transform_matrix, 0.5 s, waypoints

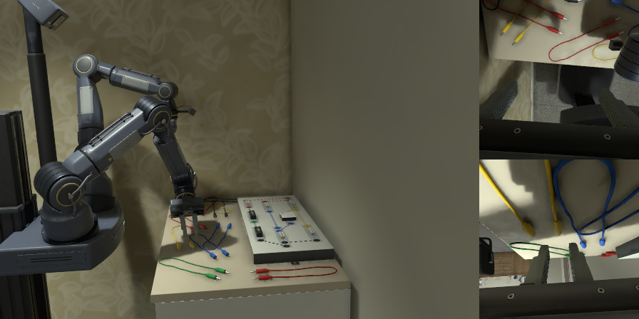R 409 -49 847, 11 -75 -65, 99 15 0, 26. L 342 256 1067, 0 0 -100, 0 -100 0, 110. Base. Camera 463 -1474 1371, 8 98 -20, 100 -9 -3
right matrix: -0.095 0.989 0.110 0.409 0.644 0.145 -0.751 -0.049 -0.759 -0.001 -0.651 0.847; gripper: 0.026
left matrix: 1.000 0.000 -0.002 0.342 0.000 -1.000 -0.001 0.256 -0.002 0.001 -1.000 1.067; gripper: 0.110
base: 0.000 0.000 0.000

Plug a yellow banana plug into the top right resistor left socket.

right matrix: -0.110 0.986 0.126 0.409 0.633 0.167 -0.756 -0.050 -0.766 -0.004 -0.643 0.844
left matrix: 1.000 0.000 -0.001 0.341 0.000 -1.000 0.000 0.256 -0.001 0.000 -1.000 1.067
